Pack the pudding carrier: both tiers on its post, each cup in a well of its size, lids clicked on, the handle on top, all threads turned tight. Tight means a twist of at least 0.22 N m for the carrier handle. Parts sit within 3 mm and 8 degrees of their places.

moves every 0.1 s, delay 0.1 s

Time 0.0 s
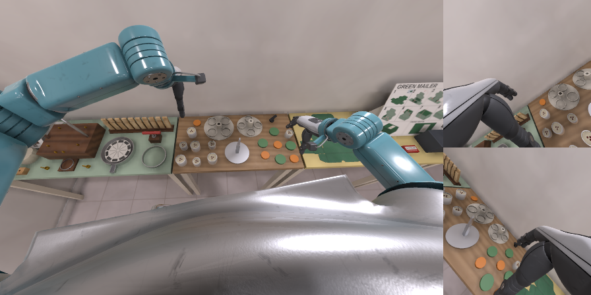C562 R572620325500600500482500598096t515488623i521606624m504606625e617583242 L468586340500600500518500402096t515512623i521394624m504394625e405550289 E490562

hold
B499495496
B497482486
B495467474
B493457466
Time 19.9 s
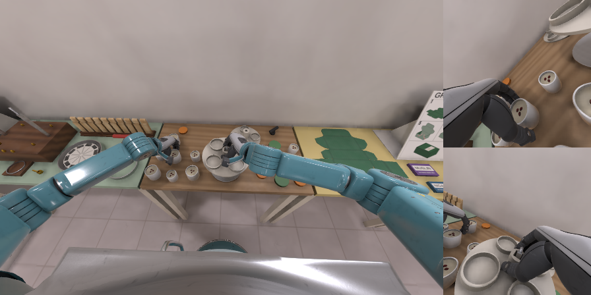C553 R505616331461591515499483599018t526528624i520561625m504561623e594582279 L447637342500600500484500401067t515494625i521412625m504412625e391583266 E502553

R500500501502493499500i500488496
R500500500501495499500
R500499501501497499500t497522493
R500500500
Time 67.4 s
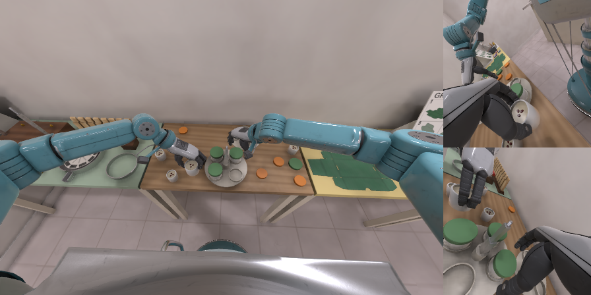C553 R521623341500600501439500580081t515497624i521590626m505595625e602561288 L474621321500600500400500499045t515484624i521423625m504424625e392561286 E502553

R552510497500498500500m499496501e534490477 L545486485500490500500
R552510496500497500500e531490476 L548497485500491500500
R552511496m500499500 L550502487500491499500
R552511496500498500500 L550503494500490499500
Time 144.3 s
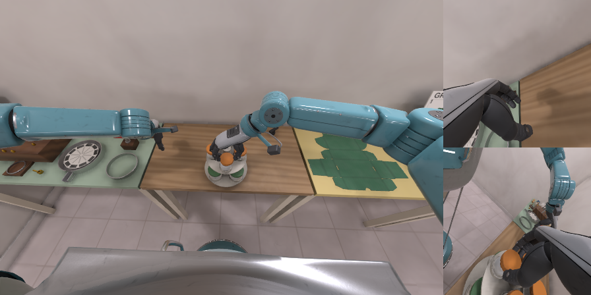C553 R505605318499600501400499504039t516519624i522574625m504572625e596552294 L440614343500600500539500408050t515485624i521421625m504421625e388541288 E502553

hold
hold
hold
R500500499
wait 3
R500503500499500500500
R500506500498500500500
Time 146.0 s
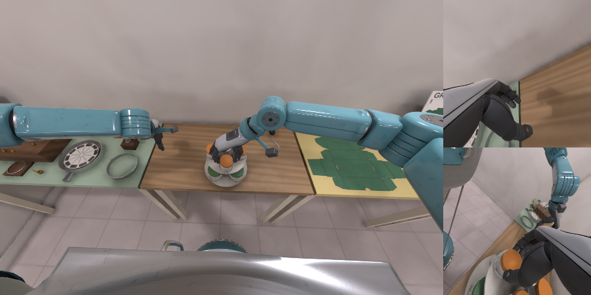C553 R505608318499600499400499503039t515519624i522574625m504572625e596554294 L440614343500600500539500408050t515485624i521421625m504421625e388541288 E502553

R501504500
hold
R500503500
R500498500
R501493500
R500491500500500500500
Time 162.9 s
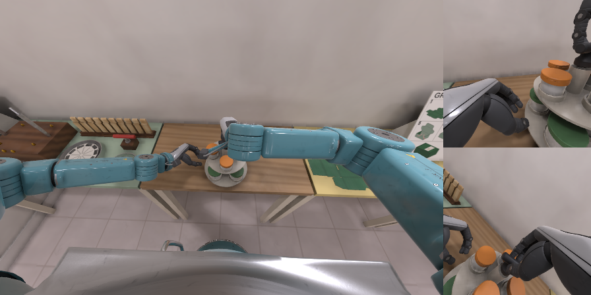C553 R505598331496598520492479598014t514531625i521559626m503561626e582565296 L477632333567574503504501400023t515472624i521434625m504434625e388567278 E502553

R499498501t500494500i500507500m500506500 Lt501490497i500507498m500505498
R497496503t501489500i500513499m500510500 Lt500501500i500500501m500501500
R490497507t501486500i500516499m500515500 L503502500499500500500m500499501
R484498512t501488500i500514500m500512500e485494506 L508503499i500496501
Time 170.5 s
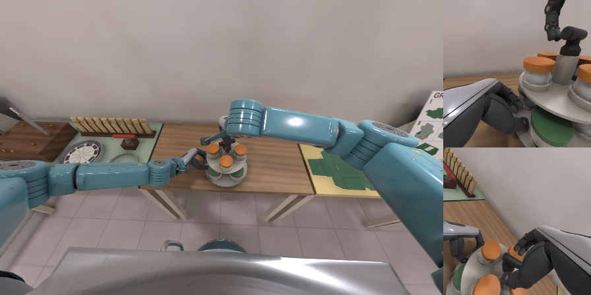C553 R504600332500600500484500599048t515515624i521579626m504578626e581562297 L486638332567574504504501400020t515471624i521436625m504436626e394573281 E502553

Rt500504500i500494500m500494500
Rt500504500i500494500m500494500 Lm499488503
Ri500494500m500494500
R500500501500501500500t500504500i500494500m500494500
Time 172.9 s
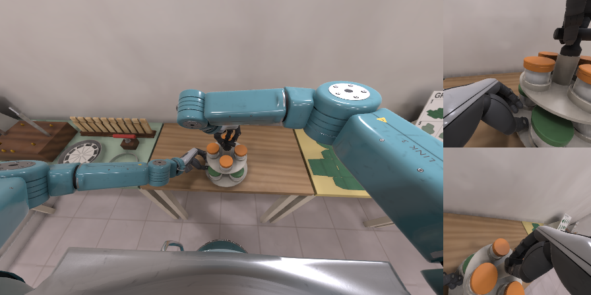C553 R505601333500600501585500553010t510532624i520551625m503562626e553545304 L486638332567574503504501400020t515471624i521436625m504436625e394573280 E502553

R502500499499510500500e496497499
R502500499499508501500
R502500499499507501500t513531487e497496500
R502501499498507500500
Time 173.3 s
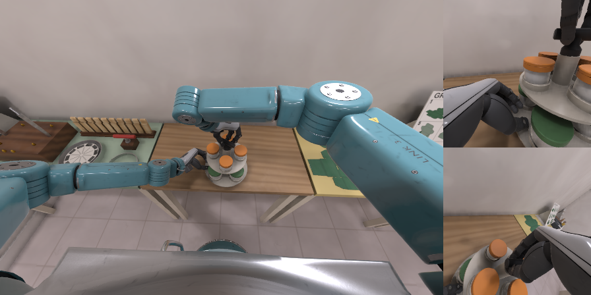C553 R505601334500600502592500538010t509531624i520551624m503562626e550545303 L486638332567574503504501400020t515471624i521436625m504436625e394573280 E502553

R502500499498507500500e496497500
R502500499499507501500t515532487
R502500499499508501500e497498500
R500500500499498500500 L500500500500500500500
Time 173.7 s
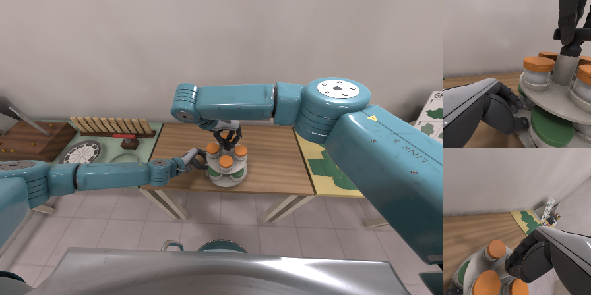C553 R505601334500600502595500530010t509531624i520551624m503562626e548543303 L486638332567574503504501400020t515471624i521436625m504436625e394573280 E502553

hold
L501502501
Lm499496501
Rt516532486i500485493 Lm499497501
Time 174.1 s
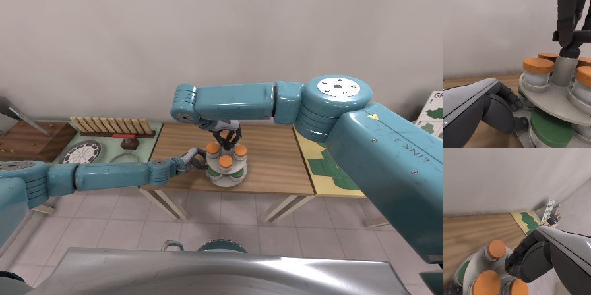C553 R505601334501600502595499532010t509531624i520551624m503562626e548542303 L486638332567574504504502400023t515471624i521436625m503430628e394573280 E502553

R500500500499496500500t509517495i500492497m501492497 L500502499t500506500i500494500m499492499
R500499500499489500500t501500500i501500500m500499500 L499502498498500501500t500512500i500489500m499485498
R500499499499488501500t501499500i501501500m500501500 L496499499t500514500i500486500m500481498
R500499500500494501500t499499500i500502500m500502500 L490494502t500511500m500484498
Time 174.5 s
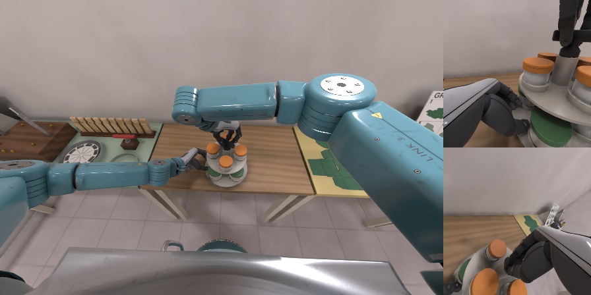C553 R505601334501600501591499542013t510530624i520552625m503562626e549542303 L486638332567574503504500400037t515477624i521428625m503421626e394573280 E502553

R499495500t499499500i500502500m500503500 L484490504499500500500t500507500m501498499
R499487500500500500500t500498500i500502500m500503500 L479489504m501507500
R504478502500497500500t503493500i500514500m500507500 L483488504500500502500t500501500m501509500
R512471505499492500500t504489500i500521500m501511500e518476502 L491485502500501505500m501506500
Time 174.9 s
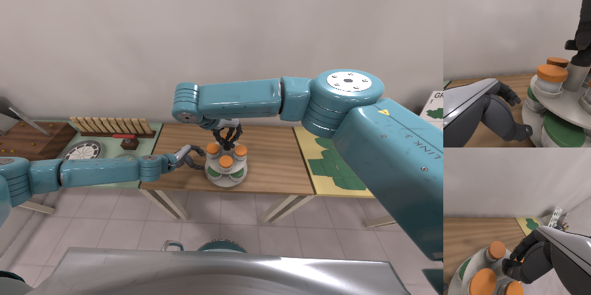C553 R505597334500600501589499545018t509527624i520555625m502565626e551540304 L478634333566575502504499400052t515486624i521421625m504416625e389568279 E502553

R525474511499489500500t504486500i501522500m501515499e529465501 L496478502500502510500
R538484517499487500500t503491500m501510499e541467499 L493470503500502515500e500461518
R546492520499486500500t502496500m501505499e549479496 L487467504500503518500m500501500
R549495521499485500500e552489493 L481469505499503519500
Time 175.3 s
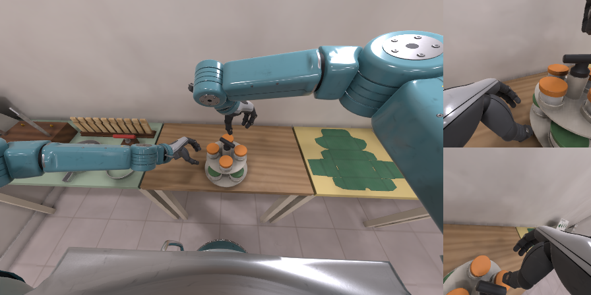C553 R517588339500600501580500560050t514514624i521578625m503580625e562528304 L475623334553585501502501400051t515486624i521421625m504420625e388557283 E502553

R549495522500485500500e553493489 L478473505499503518500
R549495521500486500500e550495486 L480478504499502515500
R547496520500487500500 L484484504500502513500
R544496520500487500500 L488490503500502510500
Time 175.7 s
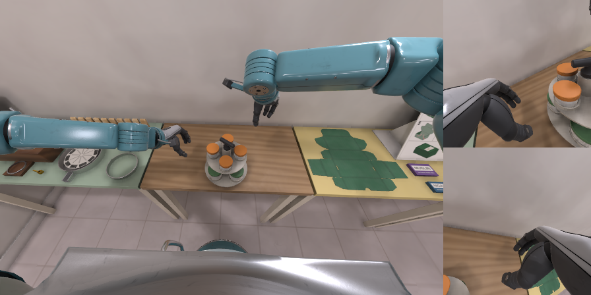C553 R538586348500600500566500575050t515514624i521579625m504580625e584525300 L465613336532595499499500400050t515486624i521421625m504421625e387541286 E502553

R535497515500489500500 L491494503500501508500
R520501508500494500500 L494498502500500506500
R508503504500497500500 L497500501
R504504503500498500500 L498501501500500502500
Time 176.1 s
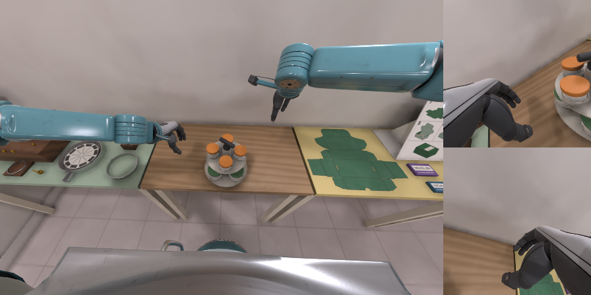C553 R550586354500600500555500583050t515514624i521579625m504580625e597525294 L462611337522598499497500400050t515486624i521421625m504421625e387537287 E502553

R504503502 L499501501
R503502501500499500500
L500500500
hold
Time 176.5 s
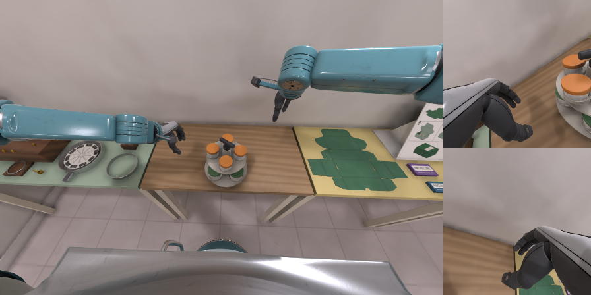C553 R552587354500600500553500585050t515514624i521579625m504580625e599526293 L461611337520598499497500400050t515486624i521421625m504421625e387537287 E502553

hold
hold
hold
R500500499
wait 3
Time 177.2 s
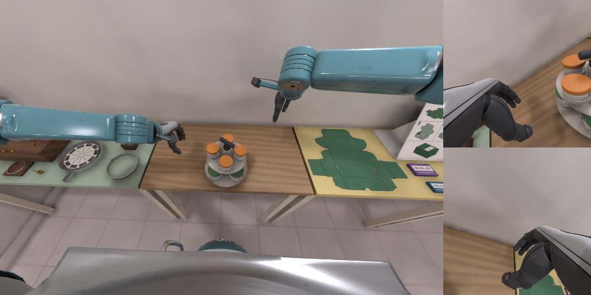C553 R552587354500600500553500585050t515514624i521579625m504580625e599526293 L461611337520598499497500400050t515486624i521421625m504421625e387537287 E502553

hold
hold
hold
hold
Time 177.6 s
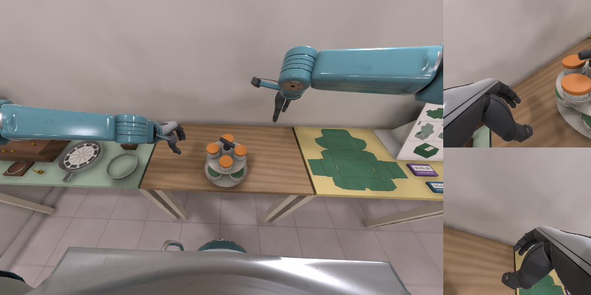C553 R552587354500600500553500585050t515514624i521579625m504580625e599526293 L461611337520598499497500400050t515486624i521421625m504421625e387537287 E502553

hold
hold
hold
hold
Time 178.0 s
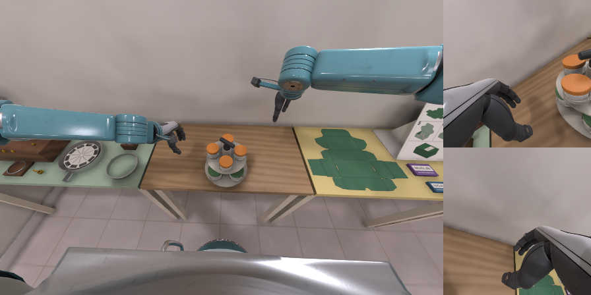C553 R552587354500600500553500585050t515514624i521579625m504580625e599526293 L461611337520598499497500400050t515486624i521421625m504421625e387537287 E502553

done
